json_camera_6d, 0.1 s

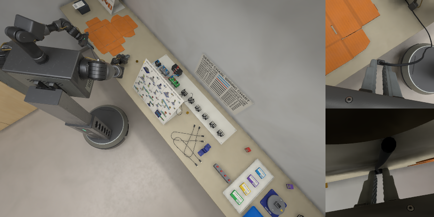R -360 -542 1740, 45 -54 71, -84 -53 13, 12. L -678 -584 1603, 41 34 85, -10 94 -33, 12. Base. Camera 2284, 6 -32 -94
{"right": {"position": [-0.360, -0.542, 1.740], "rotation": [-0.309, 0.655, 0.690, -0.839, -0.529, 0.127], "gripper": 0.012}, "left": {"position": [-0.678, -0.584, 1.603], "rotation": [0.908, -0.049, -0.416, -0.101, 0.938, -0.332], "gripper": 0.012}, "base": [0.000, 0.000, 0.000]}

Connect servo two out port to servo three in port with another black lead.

{"right": {"position": [-0.359, -0.544, 1.736], "rotation": [-0.309, 0.657, 0.688, -0.838, -0.530, 0.129], "gripper": 0.000}, "left": {"position": [-0.678, -0.585, 1.600], "rotation": [0.908, -0.049, -0.416, -0.101, 0.938, -0.332], "gripper": 0.000}, "base": [0.000, 0.000, 0.000]}
